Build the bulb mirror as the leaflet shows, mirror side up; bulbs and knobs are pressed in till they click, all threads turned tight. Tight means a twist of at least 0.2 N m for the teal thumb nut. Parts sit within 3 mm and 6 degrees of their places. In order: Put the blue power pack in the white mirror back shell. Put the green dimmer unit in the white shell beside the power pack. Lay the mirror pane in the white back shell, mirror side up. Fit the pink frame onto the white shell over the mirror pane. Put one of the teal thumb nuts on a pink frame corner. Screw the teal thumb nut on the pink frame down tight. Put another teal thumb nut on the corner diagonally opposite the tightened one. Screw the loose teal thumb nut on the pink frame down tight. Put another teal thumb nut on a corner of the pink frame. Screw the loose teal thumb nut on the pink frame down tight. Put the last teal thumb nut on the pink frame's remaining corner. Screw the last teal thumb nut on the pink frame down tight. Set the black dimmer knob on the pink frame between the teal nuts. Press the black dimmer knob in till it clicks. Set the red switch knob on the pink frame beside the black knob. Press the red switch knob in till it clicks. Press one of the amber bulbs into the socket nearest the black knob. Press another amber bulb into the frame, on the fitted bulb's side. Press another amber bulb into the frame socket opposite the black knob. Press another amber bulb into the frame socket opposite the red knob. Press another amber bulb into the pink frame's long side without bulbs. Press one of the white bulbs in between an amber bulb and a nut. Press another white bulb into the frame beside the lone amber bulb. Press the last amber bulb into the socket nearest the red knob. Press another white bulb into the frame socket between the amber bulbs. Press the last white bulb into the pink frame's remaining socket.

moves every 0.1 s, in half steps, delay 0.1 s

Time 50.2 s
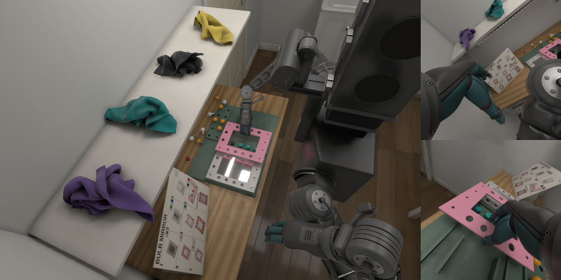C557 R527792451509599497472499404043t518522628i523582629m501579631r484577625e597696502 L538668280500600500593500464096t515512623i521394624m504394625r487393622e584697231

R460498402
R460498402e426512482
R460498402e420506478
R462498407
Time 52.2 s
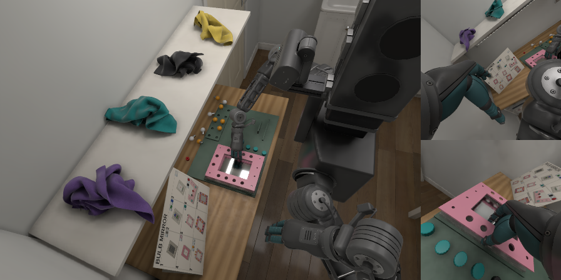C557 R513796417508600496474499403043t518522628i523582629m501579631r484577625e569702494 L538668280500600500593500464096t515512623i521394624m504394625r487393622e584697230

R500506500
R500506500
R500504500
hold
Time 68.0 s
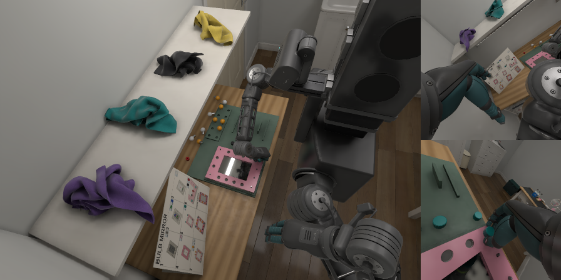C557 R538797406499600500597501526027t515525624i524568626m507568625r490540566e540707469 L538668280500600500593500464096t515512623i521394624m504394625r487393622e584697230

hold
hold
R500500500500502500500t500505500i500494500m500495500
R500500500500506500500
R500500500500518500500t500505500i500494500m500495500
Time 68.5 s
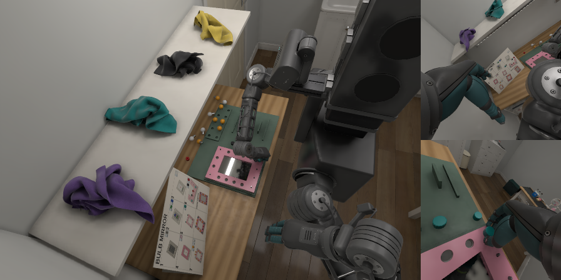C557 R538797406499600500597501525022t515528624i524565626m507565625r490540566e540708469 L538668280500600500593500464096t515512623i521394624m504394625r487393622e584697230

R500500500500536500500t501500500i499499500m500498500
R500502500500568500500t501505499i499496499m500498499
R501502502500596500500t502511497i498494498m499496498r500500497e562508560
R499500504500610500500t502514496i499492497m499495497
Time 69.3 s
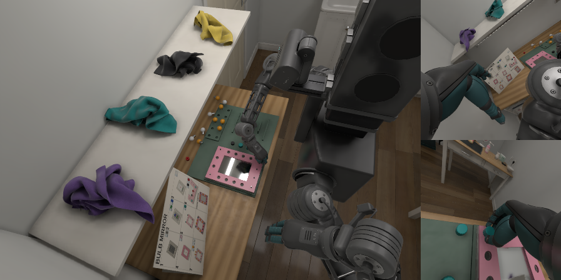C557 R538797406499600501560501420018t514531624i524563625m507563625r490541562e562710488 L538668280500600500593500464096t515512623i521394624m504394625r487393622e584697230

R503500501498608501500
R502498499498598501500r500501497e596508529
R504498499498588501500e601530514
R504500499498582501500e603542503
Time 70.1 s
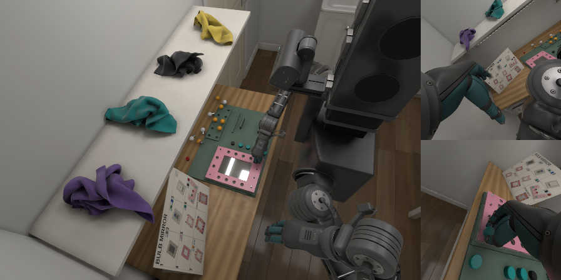C557 R539797407500600500438500422018t514531624i524563626m507563625r490542556e600717496 L538668280500600500593500464096t515512623i521394624m504394625r487393622e584697230

R501500497500592500500
R501500497501600502500
R501500497501608502500
R501498497501614502500e519596417
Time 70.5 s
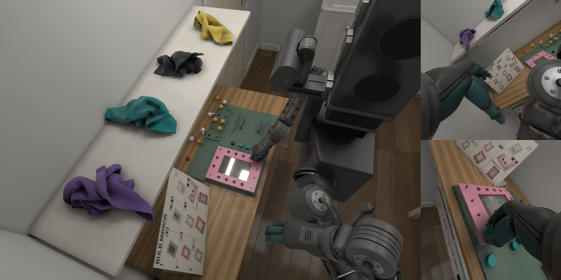C557 R539797407500600500402500479018t514531624i524563626m507563625r490542556e611729489 L538668280500600500593500464096t515512623i521394624m504394625r487393622e584697230

R499498496502614499500
R499498496502614499500
R499498496502612499500e497588375
R499498498503578501500
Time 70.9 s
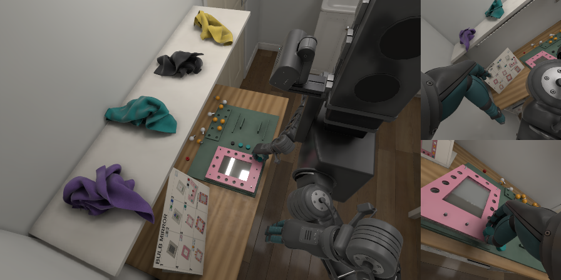C557 R539797406500600499418500557018t514530624i524563626m507563625r490542556e614748470 L538668280500600500593500464096t515512623i521394624m504394625r487393622e583697230

R499498498503534501500
hold
Rt504509497i500494498m499497498r500501500
Rt504509498
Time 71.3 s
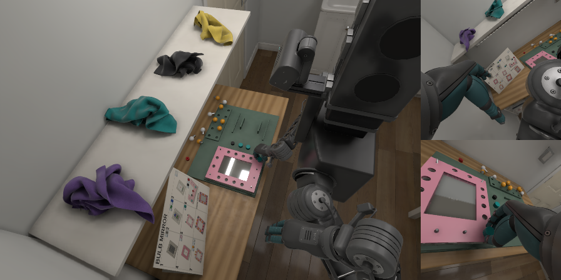C557 R539797406499600500434499575018t514530624i524563626m506563625r490543556e614755458 L538668280500600500593500464096t515512623i521394624m504394625r487393622e584697230

Ri499494498
Rm500497499
R497498497
hold
Rt503511497i499493498
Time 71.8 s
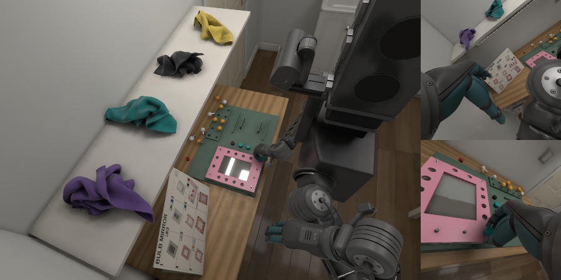C557 R539797406499600500434499575018t515530624i524563626m506563625r490543556e613755458 L538668280500600500593500464096t515512623i521394624m504394625r487393622e584697230

Rt503513497m500496499
Rt503514496i499492498m500495498
Rt502508498i499495499m500497499
R499498498500498500500t501501500i500499500m500499500
R499498498500490500500t500498500i500502500m500502500
R499498498500476500500t500496500i500504500m500504500
R499500498500456500500
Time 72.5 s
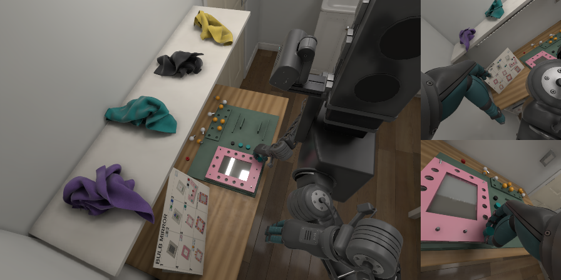C557 R539797406499600500431499572021t514528624i524565626m506564625r490543556e613755459 L538668280500600500593500464096t515512623i521394624m504394625r487393622e584697230

R500500500500424500500e500444587
R501500502500400500500
R501500504500388500500
R503500501497386499500t501500500r500498504
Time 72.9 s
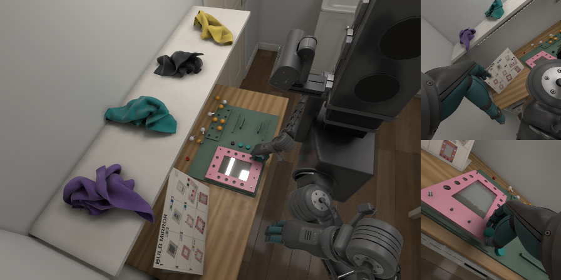C557 R539797406499600501402499522027t514526624i524568626m506567625r490543556e613745474 L538668280500600500593500464096t515512623i521394624m504394625r487393622e584697230

R501500502497386499500r500499505e475402584
R499498503497392499500m500501500r500499505
R499498503497404499500r500499505
R500498500497412499500r500499505
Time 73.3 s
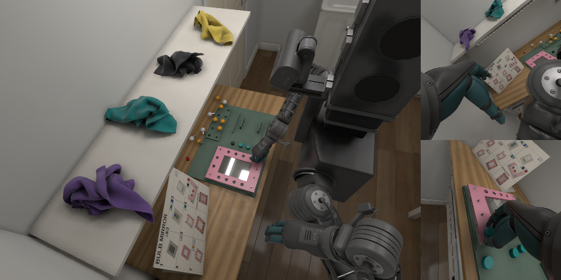C557 R539797406500600501416500445027t515526624i524568626m506567625r490542561e609726491 L538668280500600500593500464096t515512623i521394624m504394625r487393622e583697230

R498500501498416501500r500499504
R496500501498418501500
R496500501497420499500
R498500501499418498500e413468500
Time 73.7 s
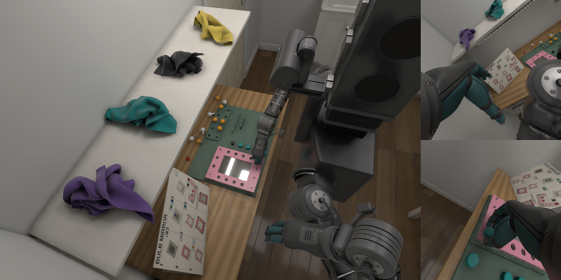C557 R539797406499600501456500410027t515526624i524568626m506568625r490540566e597716496 L538668280500600500593500464096t515512623i521394624m504394625r487393622e583697230

R498500501499414498500
R498500501499408498500
R499500498499400498500
R499500498500392500500e404508458
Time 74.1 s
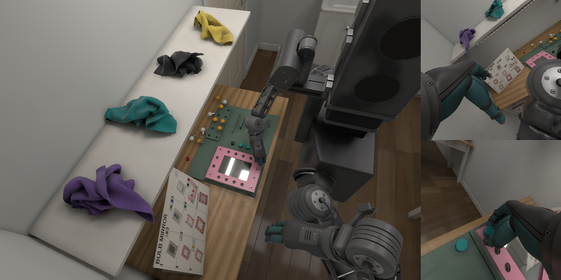C557 R538797407499600500516500401027t515526624i524568626m506568625r490540566e580712495 L538668280500600500593500464096t515512623i521394624m504394625r487393622e584697230

R499500498502386499500
R499500498501386497500
R499500496501386497500e401500434
R499500498502386499500
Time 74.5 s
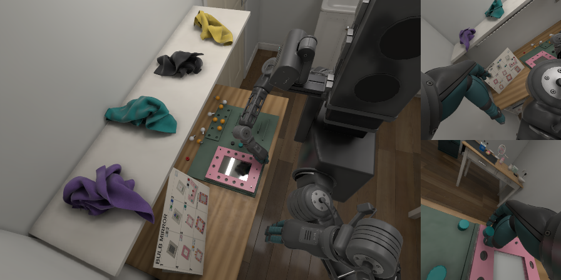C557 R538797406499600499587500451027t515526624i524568626m506568625r490540566e561714485 L538668280500600500593500464096t515512623i521394624m504394625r487393622e584697230

R500498500503386501500
R502498499502400499500e434490437
R500500500504440499500
hold
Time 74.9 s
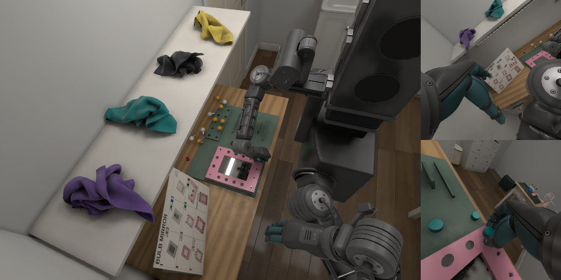C557 R538797406500600499597501523027t515526624i524568626m506568625r490540566e545712472 L538668280500600500593500464096t515512623i521394624m504394625r487393622e583697230

hold
hold
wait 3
R502502499
hold
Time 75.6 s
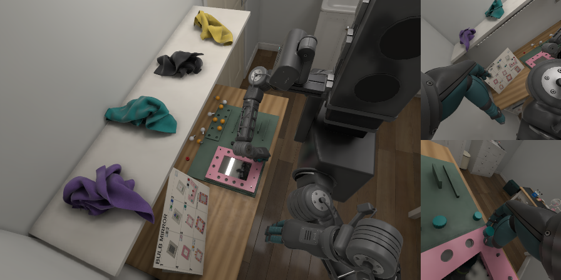C557 R538797406500600500597500526027t515526624i524568626m506568625r490540566e543712470 L538668280500600500593500464096t515512623i521394624m504394625r487393622e584697230

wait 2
R500500500500502500500t500505500i500493499m500495500
R500500500500506500500
R499500503500518500500t500505500i500493500m500495500
R498500501498536501500t500499500i499500500m500495500
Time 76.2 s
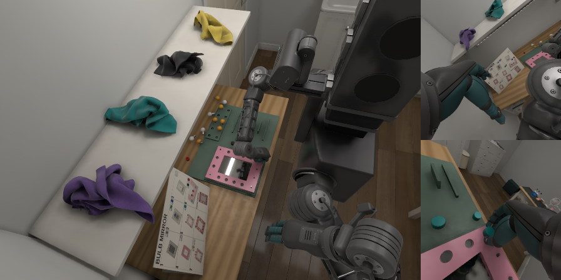C557 R539797406500600501597500525022t515528624i524565626m506565625r490540566e543712470 L538668280500600500593500464096t515512623i521394624m504394625r487393622e584697230

R500500500498568501500t501501500i499497499m501500500
R500500500500596500500t502507498i499495498m500498499r500500499e562506558
R499500503500610500500t502512497i499493498m500497498r500500497
R499500503500612500500t503516495i499492498m499494497
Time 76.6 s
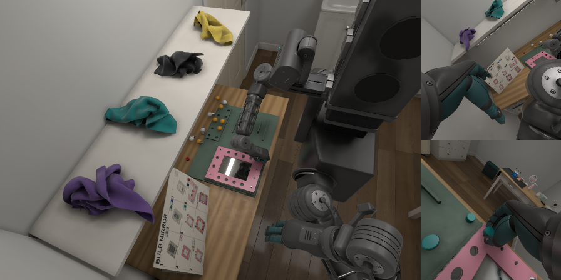C557 R539798406499600500598501479020t514528625i524563626m506563625r490540566e552714478 L538668280500600500593500464096t515512623i521394624m504394625r487393622e584697230

R501500502500612500500t503515496r500500497e595496561
R503500501498612501500i499491498r500500497
R503500501498612501500m500494498r500500497
R503500501500612500500r500500497
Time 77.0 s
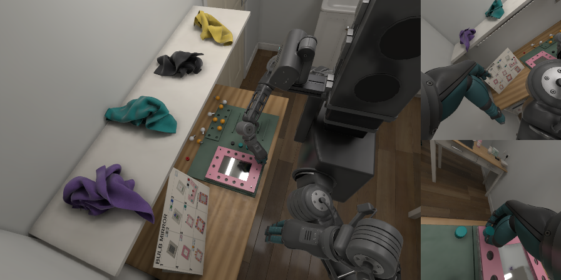C557 R538798406500600501560501420017t514530624i524563626m506562625r490540562e570713491 L538668280500600500593500464096t515512623i521394624m504394625r487393622e584697230

R504498499498602501500e598506524
R504498499498590501500r500501497e604526511
R504500499498584501500e599536498
R504500499501582502500
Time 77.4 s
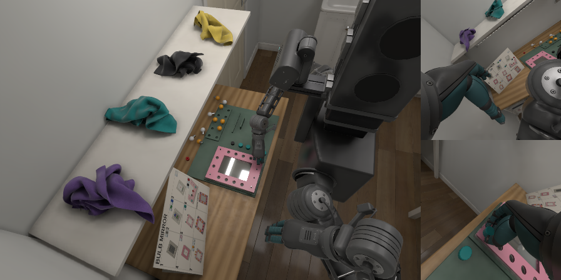C557 R538797406500600500480500402017t513530624i525562626m506562625r490541558e591715496 L538668280500600500593500464096t515512623i521394624m504394625r487393622e583697230

R504500499501580502500t505514496i498492497r500501499
R504500499500584500500
R504500499500590500500
R503500497501596502500
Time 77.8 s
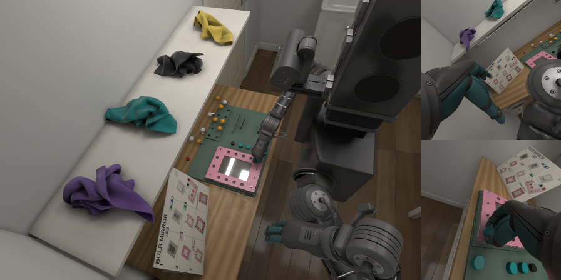C557 R539797407500600500429500430017t514530624i524563626m506562625r490542557e606722493 L538668280500600500593500464096t515512623i521394624m504394625r487393622e583697230

R503500497501602502500
R502500495500610500500
R501498496500614500500e524596402
R501498496502614499500
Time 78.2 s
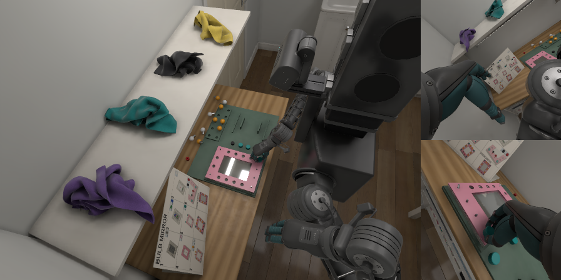C557 R539798407500600499400500495017t514530624i524563626m506562625r490542556e617737482 L538668280500600500593500464096t515512623i521394624m504394625r487393622e583697230

R501498496502614499500
R501498496502604499500e499576373
R501498496502564499500
R501498496502524499500
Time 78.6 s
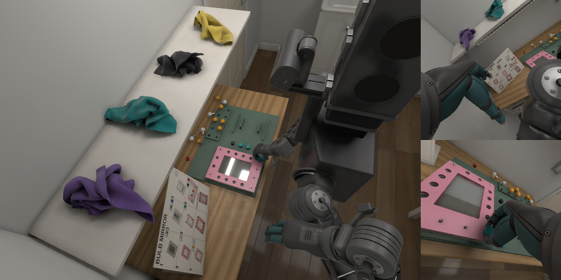C557 R539798407500600499427500568017t515530624i524563626m506562625r490542556e619754458 L538668280500600500593500464096t515512623i521394624m504394625r487393622e583697230

hold
hold
R499498498500498500500t502508498i499494499m500497499r500501499
R499498498500494500500t501502500i500498500m500499500r500501500
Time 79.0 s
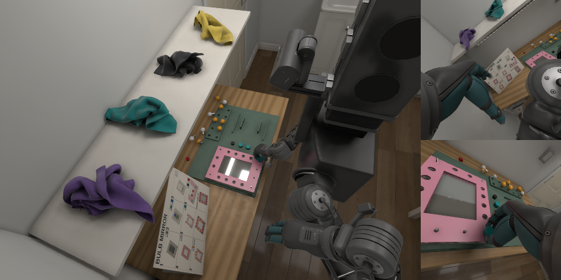C557 R539798406500600500434500575017t515530624i524563626m506562625r490542556e618756454 L538668280500600500593500464096t515512623i521394624m504394625r487393622e584697230

R499498498500482500500t500499500i500501500m500501500r500499500
R499500498500464500500t500497500i500503500m500503500r500499501
R499500498500432500500t500496500i500504500m500504500
R500500500500404500500t500497500e494428613
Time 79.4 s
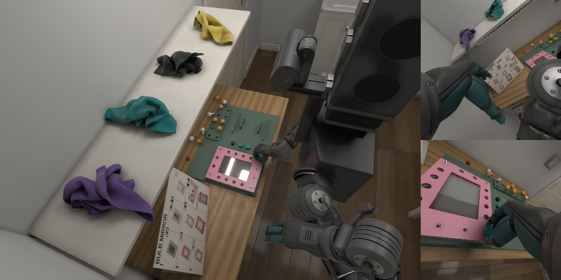C557 R539797406500600500425500566021t515528624i525565626m506564625r490542556e619754458 L538668280500600500593500464096t515512623i521394624m504394625r487393622e584697230

R501500504500390500500t500499500
R501500504498388501500i500501499m500501499
R501500502498388501500m500501500r500499504
R501498502498388501500i499500500r500499505
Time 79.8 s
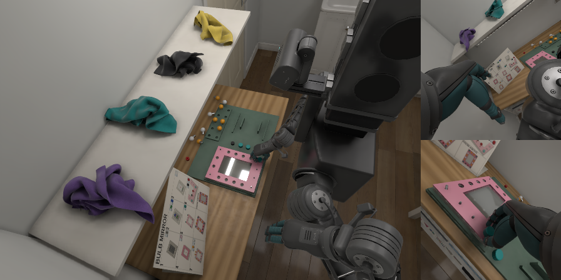C557 R539798406500600501400500497027t515526624i525568626m506567625r490542557e617738480 L538668280500600500593500464096t515512623i521394624m504394625r487393622e584697230

R498498501497398499500i499500500r500499506
R498498501497410499500r500499504
R496500501497416499500r500499503e433452533
R497500503498418501500r500500502
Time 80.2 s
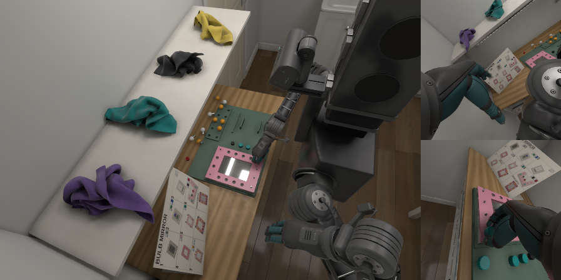C557 R539797406500600501428500430027t515526624i524568625m506568625r490541563e608723493 L538668280500600500593500464096t515512623i521394624m504394625r487393622e584697230

R495498504498420501500r500500502
R498500501499416498500
R497500499499410498500
R497500499499404498500
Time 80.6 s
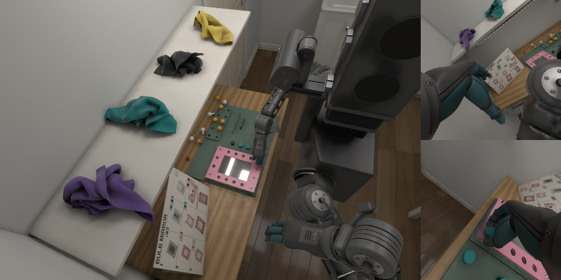C557 R539797407499600500479500402027t515526624i524568625m506568625r490540566e593717496 L538668280500600500593500464096t515512623i521394624m504394625r487393622e583697230

R499500498499396498500
R499500498500390500500
R499500498502386499500
R499500498502386499500e397506444
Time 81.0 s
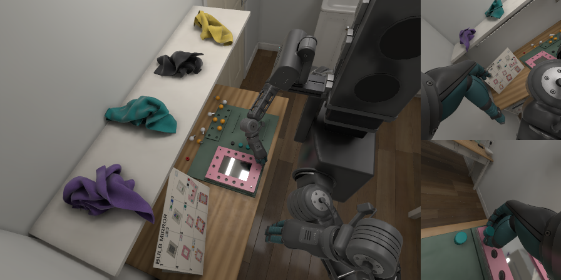C557 R539798406498600500550500413027t515526624i524568625m506568625r490540566e576718491 L538668280500600500593500464096t515512623i521394624m504394625r487393622e583697230

R497498499502386499500
R499498498502386499500
R499500498504386499500e414494433
R499500498504396499500
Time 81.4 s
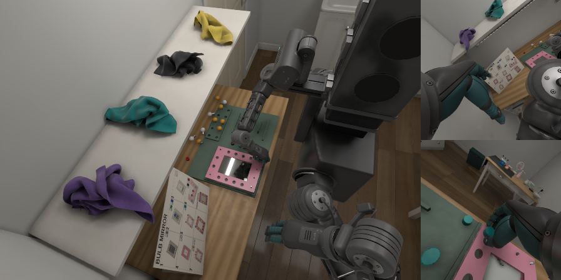C557 R539798406499600499597501477027t515526624i524568625m506568625r490540566e557719479 L538668280500600500593500464096t515512623i521394624m504394625r487393622e584697230

R498498501502436499500
R501500502502476499500
hold
R499500498
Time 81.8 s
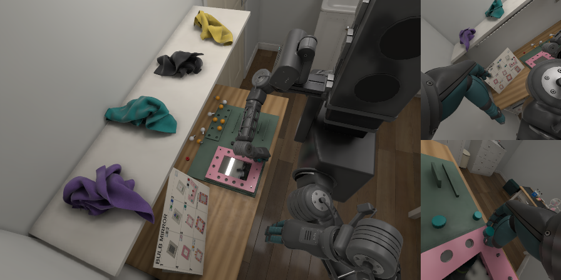C557 R538798406499600500597501526027t515526624i524568625m506568625r490540566e547718471 L538668280500600500593500464096t515512623i521394624m504394625r487393622e584697230

Rt500505500i500495500m500495500
R500500500500502500500
R500500500500508500500t500505500i500495500m500495500
R500500500500520500500t500501500i500499500m500499500
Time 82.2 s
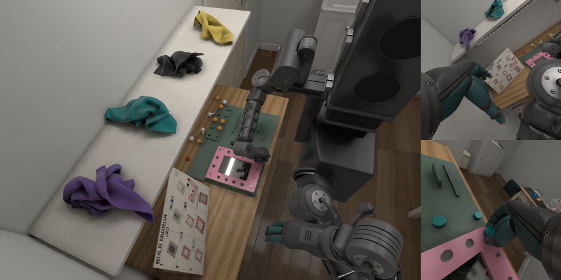C557 R538798406499600500597501525021t515529625i524565626m506564626r490540566e547718471 L538668280500600500593500464096t515512623i521394624m504394625r487393622e584697230

R500500500500538500500t501506498i499497499m500497498r500500499
R501500502500570500500t502512496i499494498m500495497r500500497
R501502502500598500500t502514495i499493497m500494497e565504555
R501500504500610500500t503513496i499493498r500500497
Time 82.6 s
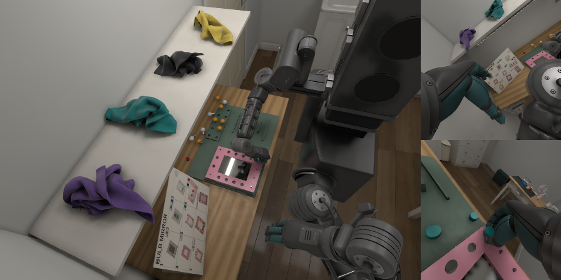C557 R538798406499600500600501496018t514530624i524564625m506563625r490540565e552719475 L538668280500600500593500464096t515512623i521394624m504394625r487393622e584697230

R501500502498612501500t504514496i499493498r500500497
R501500502498614501500r500500497
R503500503500614500500r500500497e600488553
R503500503500614500500
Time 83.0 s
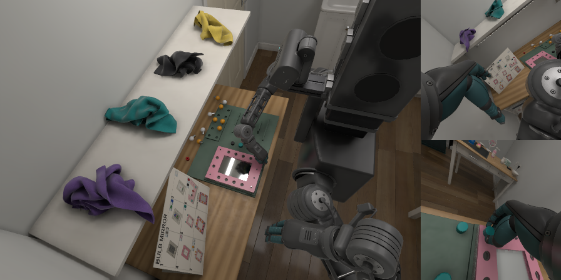C557 R538798406499600501566501425017t514531624i524564625m506562624r490540561e570720488 L538668280500600500593500464096t515512623i521394624m504394625r487393622e583697230

R503500501498610501500r500501497
R504498501498600501500
R504498501498590501500e585504512
R504500499498584501500r500501499
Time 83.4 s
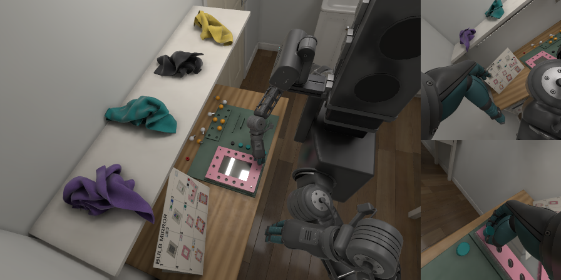C557 R538798407500600501494501400017t514531624i524564625m506563624r490541557e589717495 L538668280500600500593500464096t515512623i521394624m504394625r487393622e583697230

R504500499500582500500
R504500499500580500500
R504500499500584500500t505513497i498492498r499501499
R503500497501590502500
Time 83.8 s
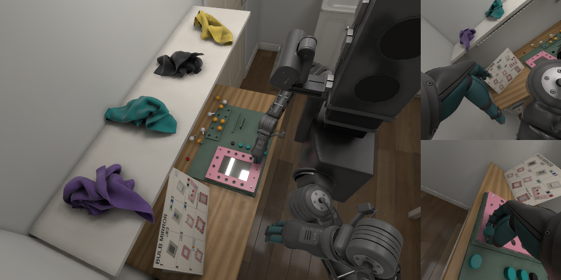C557 R539798407500600500439500421017t514531624i524564625m506563624r490542556e604721494 L538668280500600500593500464096t515512623i521394624m504394625r487393622e583697230

R503500497501596502500
R501500497501604502500
R501500497500612500500
R501498496500614500500e527596399
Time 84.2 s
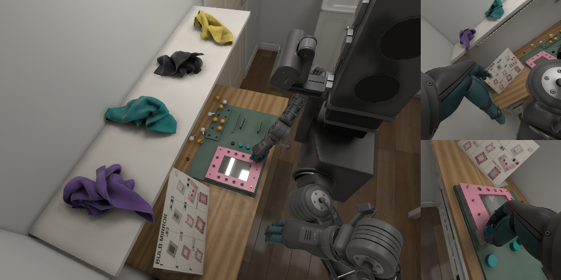C557 R539798407500600500403500477017t515531624i523564626m506562624r489543556e616733485 L538668280500600500593500464096t515512623i521394624m504394625r487393622e583697230

R499500496502614499500
R499500496503614501500
R499498496503602501500e497572375
R499498498502560499500
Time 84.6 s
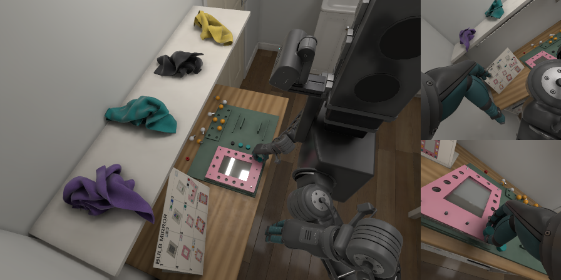C557 R539798406499600499417500555017t515531624i523564625m506562624r489543556e620752462 L538668280500600500593500464096t515512623i521394624m504394625r487393622e583697230

R499498498502522499500
hold
Rt502510497i499493498m500497500
Rt502509497m500498500
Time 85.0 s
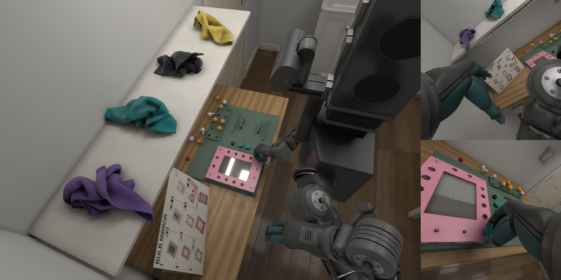C557 R539798406499600500435499576017t515531624i523564626m506562624r489543556e620757453 L538668280500600500593500464096t515512623i521394624m504394625r487393622e583697230

hold
R497498499
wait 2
R497498499500498500500t502507499i500495499
R497498499500494500500t500502500i500499500m500499500
R499498498500480500500t500499500i500502500m500502500
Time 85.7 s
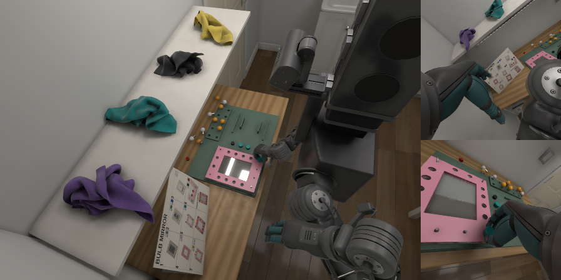C557 R539797406500600501434499575018t515530624i524564626m506562625r489543556e619757453 L538668280500600500593500464096t515512623i521394624m504394625r487393622e583697230

R499498498498464501500t500497500i499504500m500504500
R498500501498432501500
R498500501500404500500e495430615
R501500504500390500500
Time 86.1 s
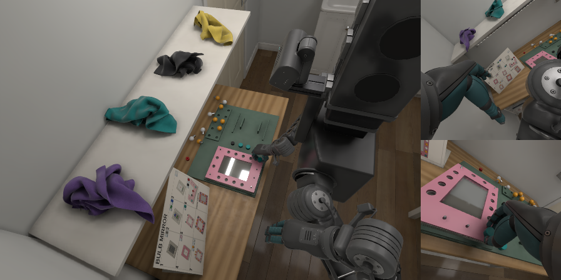C557 R539797406499600500416499554024t515528624i523568626m506566625r489543556e620752462 L538668280500600500593500464096t515512623i521394624m504394625r487393622e583697230

R501500502500388500500t500499500i501500500m500502500r500498504
R503500501498388501500
R501500502498388501500r500499505e457410580
R501500504497396499500r501499505
